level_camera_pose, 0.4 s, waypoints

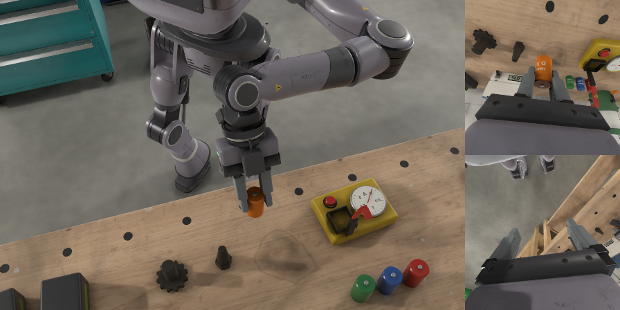R -218 449 735, 0 100 0, 87 0 -50, 94. L 12 682 387, 12 90 -42, 97 0 26, 32. Camera 814, -3 82 58, 100 4 0
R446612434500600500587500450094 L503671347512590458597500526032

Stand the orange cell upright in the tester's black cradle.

R445612434 L538672349515590460594499534022
